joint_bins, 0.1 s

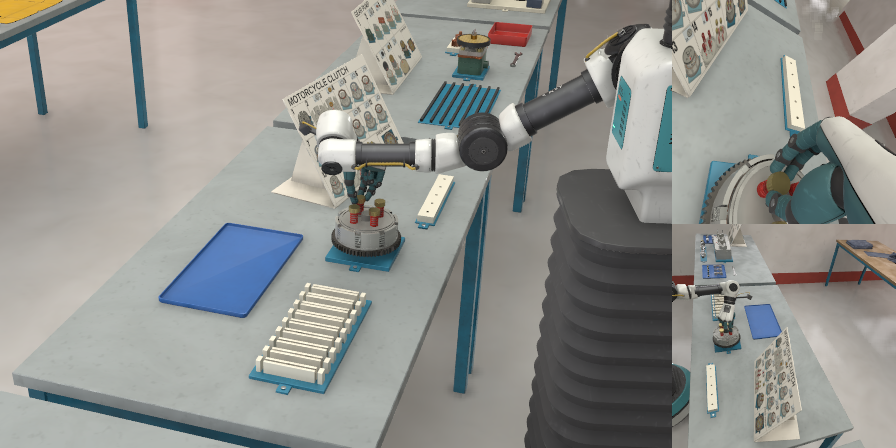R joints 51 2 37 -30 -109 123, 535 -349 127, 0 0 -100, -62 -78 0, 16, tips 15 30 124, 24 61 126, 6 62 125, -10 43 56, -22 42 51. Torso joints 449. Base. Camera 482 1543 1054, 5 -88 -47, -100 -6 1

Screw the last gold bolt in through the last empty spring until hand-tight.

129 128 127 129 128 129 4 128 128 128 128 128 128 128 128 128 128 128 128 128 128 128 128 128 128 128
